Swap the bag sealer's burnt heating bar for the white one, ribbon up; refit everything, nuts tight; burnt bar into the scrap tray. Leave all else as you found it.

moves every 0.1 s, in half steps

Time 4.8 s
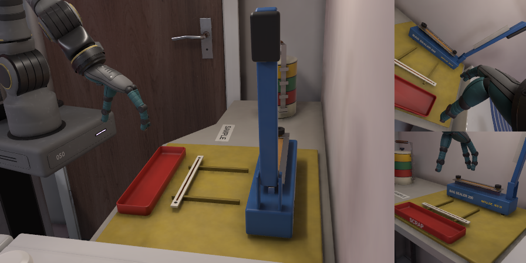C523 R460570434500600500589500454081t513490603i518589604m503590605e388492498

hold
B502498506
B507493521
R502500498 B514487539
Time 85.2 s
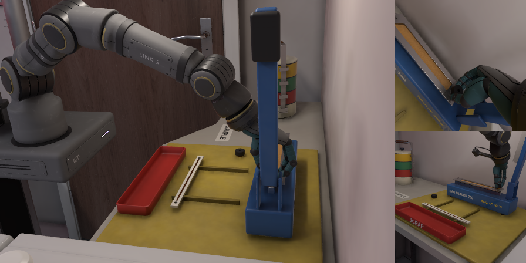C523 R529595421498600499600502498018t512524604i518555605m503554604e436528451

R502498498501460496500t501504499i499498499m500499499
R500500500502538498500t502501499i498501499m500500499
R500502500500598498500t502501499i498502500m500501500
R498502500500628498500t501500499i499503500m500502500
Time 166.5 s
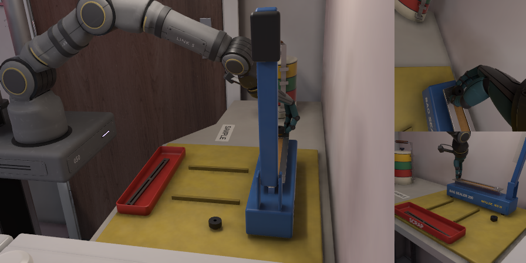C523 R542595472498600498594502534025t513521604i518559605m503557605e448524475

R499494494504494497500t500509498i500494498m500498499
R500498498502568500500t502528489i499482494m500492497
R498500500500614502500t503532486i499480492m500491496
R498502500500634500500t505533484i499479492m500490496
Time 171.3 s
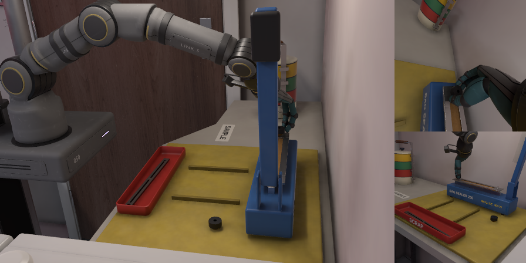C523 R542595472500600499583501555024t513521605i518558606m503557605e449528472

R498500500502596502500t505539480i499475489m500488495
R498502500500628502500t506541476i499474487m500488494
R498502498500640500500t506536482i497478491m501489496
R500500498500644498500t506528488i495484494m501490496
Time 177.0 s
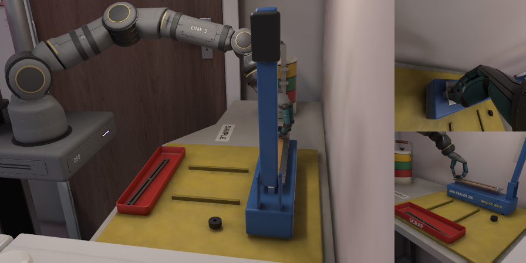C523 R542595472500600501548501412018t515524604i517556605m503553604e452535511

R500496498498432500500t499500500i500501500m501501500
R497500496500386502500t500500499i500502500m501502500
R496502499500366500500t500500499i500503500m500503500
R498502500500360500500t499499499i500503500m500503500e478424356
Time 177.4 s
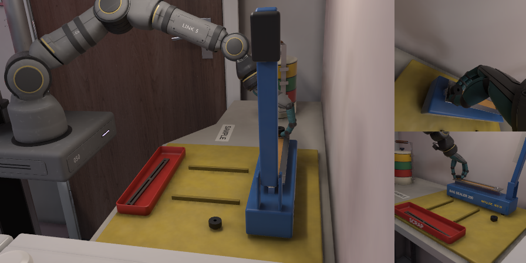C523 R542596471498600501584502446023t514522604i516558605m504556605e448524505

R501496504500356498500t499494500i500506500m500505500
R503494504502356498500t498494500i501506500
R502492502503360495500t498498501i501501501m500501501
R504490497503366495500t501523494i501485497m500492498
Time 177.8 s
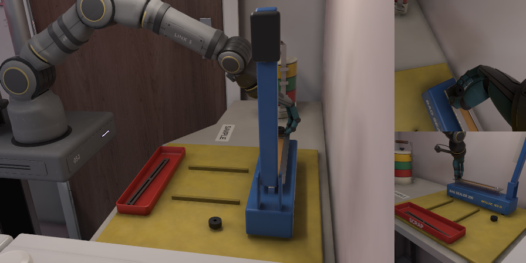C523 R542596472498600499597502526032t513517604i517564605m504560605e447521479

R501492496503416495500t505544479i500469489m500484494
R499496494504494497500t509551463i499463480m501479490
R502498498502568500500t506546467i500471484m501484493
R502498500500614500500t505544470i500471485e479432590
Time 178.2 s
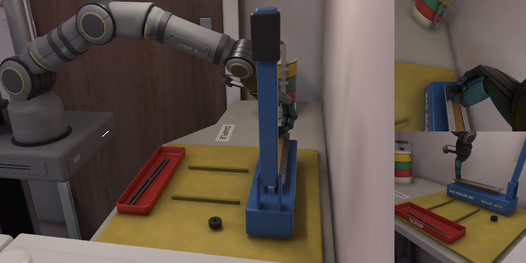C523 R542595472500600499586501551017t515525603i518554604m505555604e447524473

R500500500500634500500t504542473i499473487m499485494
R499500496500642500500t503538478i499476490m499486495
R501500494500644498500t502532483i499480492m500489496
R501496494500644498500t501525489i500484494m500491497
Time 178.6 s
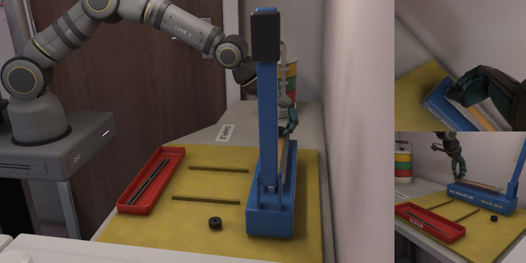C523 R542596472498600501595502468017t515526603i517556604m503555604e447520497

R501494496498640498500t499518493i500489496m501494498
R501494496496634499500t498511497i499494499m500496500
R500496498494586499500t499506499i499497500m500498500
R497496496496506499500t501502499i500501500m500500499
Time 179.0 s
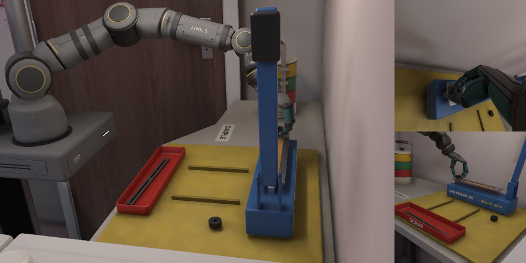C523 R543595472500600501548501412019t513523604i518555605m504555605e452536511

R497498496498432500500t501501499m500501499
R495500497500386500500t501501499i500502500m500502500
R495504497500366500500t500500499i500503500m500503500
R496502501500360500500t499499499i500503500m500503500
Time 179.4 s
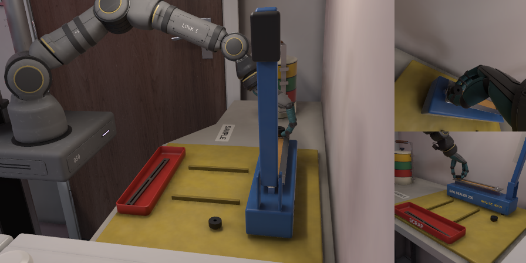C523 R542596471499600501584502446023t515522604i518558605m503557604e448523505

R500496502500356498500t498494500i500506500m500504500
R503494504500356498500t497493501i500506501m500502501e498506340
R504492501501360496500t497501501i500502501m500497501
R504492499503366495500i500501501
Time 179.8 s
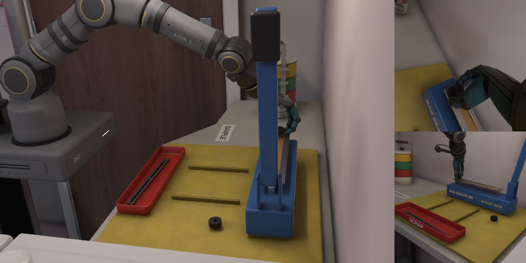C523 R542596472498600498597502525032t513517604i518564605m503560605e447521479

R501492496m500495500
R499496494504494497500t501500500i500499500m500500499
R498498498502568500500t502521493i499484496m500494497
R498500500500616500500t505540479i499470489m500487494
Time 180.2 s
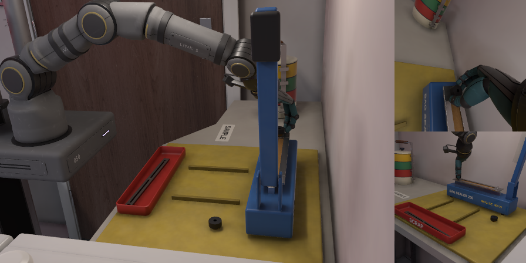C523 R542595472499600499590501544023t513522604i518560605m503556604e448524474

R498502500500634500500t509550464i499464481m501482491
R500500498500640500500t509546466i497470484m501482492
R502498498500642498500t510545468i493474486m501479491
R501496494498644498500t511540474i496476488m500480492e519578665
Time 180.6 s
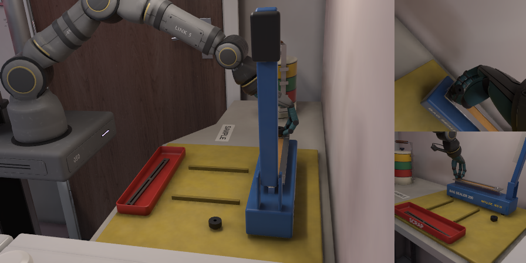C523 R542596472498600502595502468015t509527603i520554604m503556604e447519497

R501494494495640497500t511536480i497479491m501484494
R501494496496634499500t509531485i497483493m501487495
R500496498496606499500t505525490i499487496m499490497
R498496498496564499500t499518494i501491498m500494499
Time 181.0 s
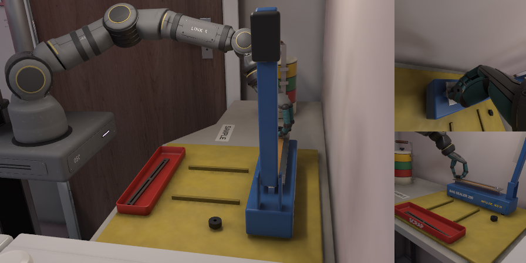C523 R542595471500600502552502415017t517525604i516555604m504553604e452537511

Rt497511497i500497499m500497499
R500498498498508500500t497508498i499498499m501498499
Rt497505499i500499500
Rt498504499i499500500m501498499
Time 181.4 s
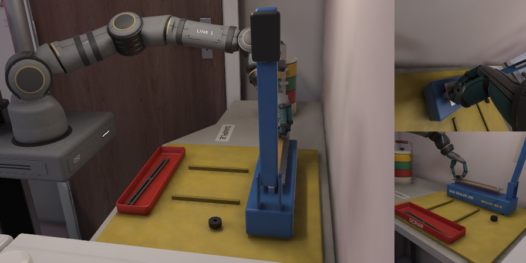C523 R542595472500600500534500406019t515524604i518557605m503554605e454540511

Rt498509498i500497500m500496499
R500498498500494500500t499509498i500496499m500497499
R500498498500462500500t500503500i500499500m500499500
R500498498500422500500t500499500i500501500m500501500
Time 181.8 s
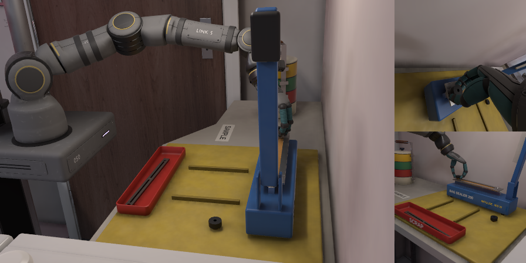C523 R542595472500600500540500408020t514523605i518556605m503554605e453539511

R498500498502388500500t500499500i500502500m500502500
R498502498502370500500t500498500i500503500m500502500
R498504498500362500500t499498500i500503500m500503500
R500498500500358498500t500497500i500504500m500504500
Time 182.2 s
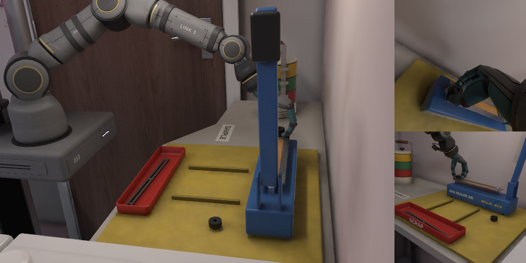C523 R542596471499600501589502455024t515521605i518559605m503556605e448522502

R500496502500358498500t500497500i500504500
R503494504502358498500t498503500i500498500m500498500
R504492499504364497500t498501500
R503492495504384497500
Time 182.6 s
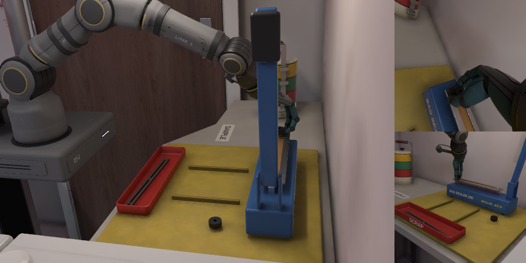C523 R542596473498600498594502535029t516517605i517560605m503557605e447523476

R503494491504454497500i500496500m500501500
R499498496504532497500t500511497i500496499m500497499e491474520
R498500498502596500500t502530488i500483494m501491496
R496500499500628500500t506544475i499473488m501484493
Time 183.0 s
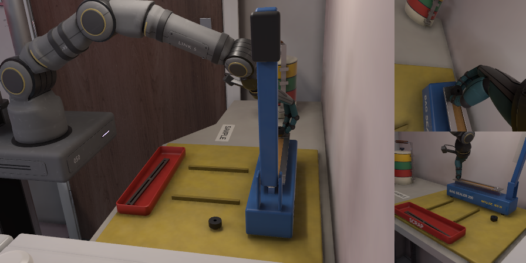C523 R542595472499600500593501537019t512523604i518555604m503554604e447523476

R498500498500640500500t507542475i499474488
R500500498500644498500t507540477m500485494
R501498496500644498500t506535481i497478490m500486494
R501494496498642498500t506531485i498481492m501489496
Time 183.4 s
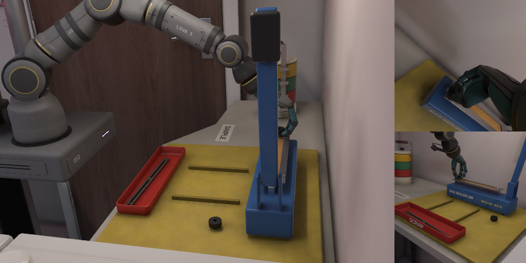C523 R542596472498600502591502458016t512526603i521554604m502554604e447521501

R502492498496636499500t505524490i496485495m502492497
R504492501493618497500t505516495i493491497m501496499
R504494499495548497500t502506499i499497499m500498499
R502496498498468498500t500501499i503499499m499500499
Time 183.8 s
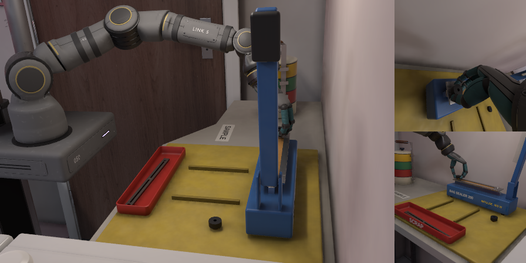C523 R542595472500600501546501411017t511524604i521555605m503553605e452537512

R499498496500404500500t501500499i503500499m499501499
R500500498500374500500t501500499i502502500m500502499
R498502498500362500500t500500499i502502500m500502500
R498498500500358498500t500496500i500506501m500505501
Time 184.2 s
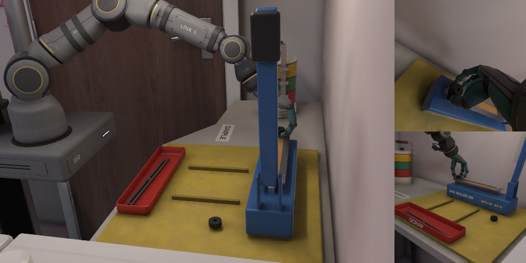C523 R542596471498600501589502455020t512522603i525556604m502555604e448522502

R500494502500356498500t500494501i497508501m501505501
R503492504501358496500t501499501i492505501m501499501e503524350
R504492499503364495500t502509499i494496500e518562382
R503492495506384497500t504533488i496479494m501489497
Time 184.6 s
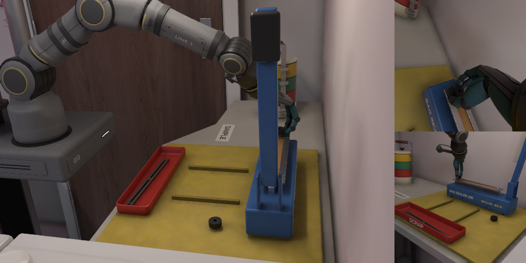C523 R542595472499600498594502535025t512521604i519561605m503557605e447522477

R501496496504454497500t507547471i498466485m501484492
R502498498502532500500t507548465i499468483m501483491
R500498500500596500500t505546468i498470484m501483492
R502500498500628500500t503542473i498474487m501484493
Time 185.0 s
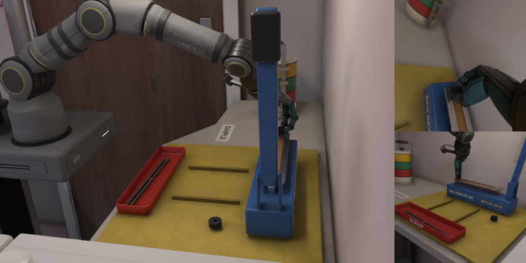C523 R542596472499600499593501537014t516526603i518552604m502554604e447523476

R501500494500640500500t501536479i499478490m502487495
R501500492500644498500t500530485i498483493m502489496
R501498492500644498500t498523490i499486495m503492497
R499496492498644498500t496516495i501490497m502494498
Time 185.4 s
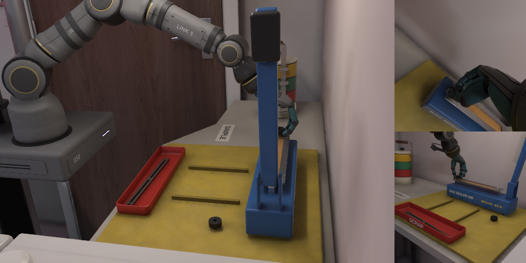C523 R542596472499600501591502458015t517527603i517555604m502555605e447521501

R499494492496638499500t494508498i501495499m502496499
R499496494496618499500t495505498i499497499m501498499
R497498494496548499500t500503499i499499500m500499500
R495498495498468498500t503502499i499501500m499500500
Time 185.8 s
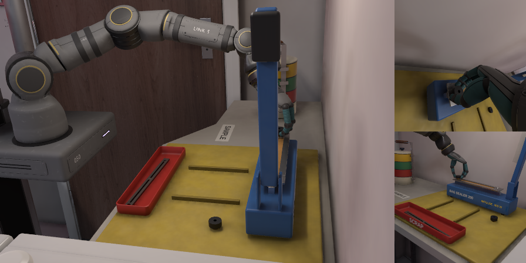C523 R543595472500600501546501411019t514523604i518554604m504556605e452536511

R493498495498404500500t503502499i500502500m499501500
R493502495500374502500t501501499i500502500m499502500
R495504497500362500500t499500500i500503500m500503500
R498500500500358500500t498495500i500505500m500505500e482442341
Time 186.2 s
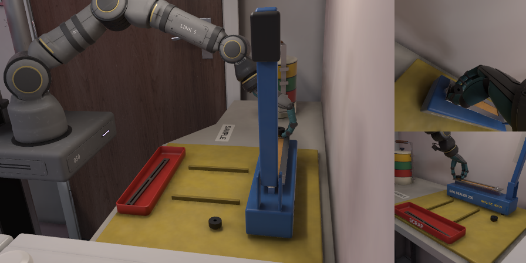C523 R542596471498600501589502455022t518523604i518558605m503557605e448522501

R501496504500356498500t496494500i500507500
R503494504502358498500t495499501i500503501m501498501
R504492499503364495500t497510499i500494500m501496500
R501492496505384495500t499511498m501496499
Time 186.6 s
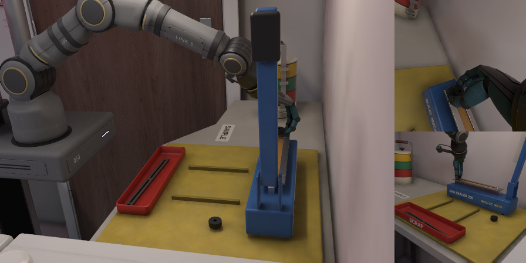C523 R542596472498600499594502535026t513521604i518562605m503557605e447523477

R499496494504454497500t500511498i500492499m500497499
R499498496502532498500t499511497i500494499m500497499
R500500498500596500500t498512497m500497499
R500500498500626500500t499513497i499494499m500496499
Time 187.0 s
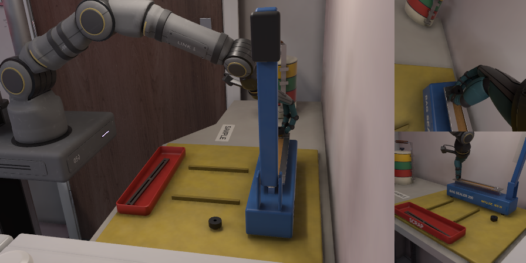C523 R542595472499600499593501536019t514524604i518555605m504556605e447523475

R499502496500638500500t500514496i499494498m500495499
R499500494500642500500t501515496i499492498m500494499
R501498494500644498500t501515495i499491497m500493498e517558675
R501494494498642498500t501515495i499490497m500492498
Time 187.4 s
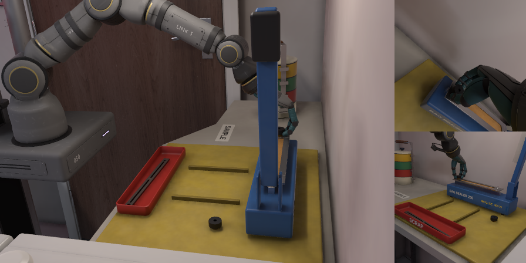C523 R542596472498600502590502457018t515525604i518556605m503556605e447521500

R501494496496636499500t500517495i499489497
R502494498494622499500t500518494i499489497
R498496498494586499500t500520493i500489496m501494497
Rt500522492m501493497
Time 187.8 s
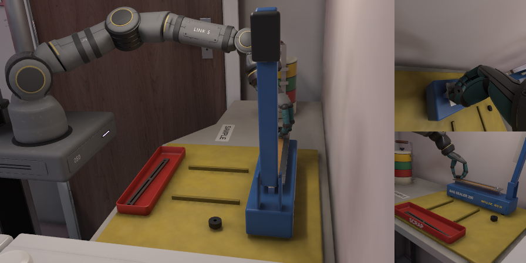C523 R543595472500600501541501409018t515524604i518554605m503555605e453539511

R495498497498516500500t501517494i500492497m501495497
Rt501514496i499494499m501495498
Rt500512497i499495499
hold
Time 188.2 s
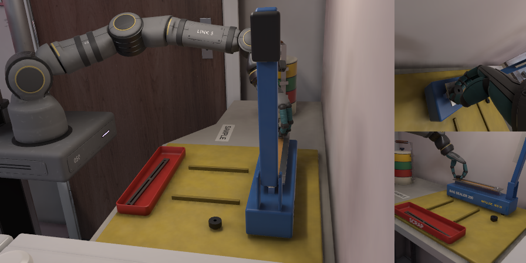C523 R543595472501600500534500406019t514524604i518555605m504556605e454540511

R497496496500484502500t500506498i500497499m500497499
R497496496500456502500t500501500i500500499m499500500
R497498496500420500500t500499500i500501500m500501500
R497500496500388500500t499499500i500502500m500502500
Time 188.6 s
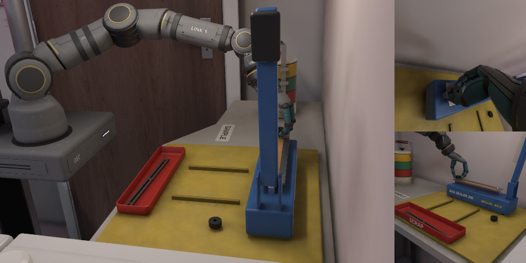C523 R543595472500600501560500420022t516522605i518556605m503556605e451535512

R495504497500370502500t499499499i500502500m500503500
R496504499500360500500t499499499i500503500m500504500
R498500502500358500500t499497499i500503500m500504500
R501496506502356498500t499497500i500503500
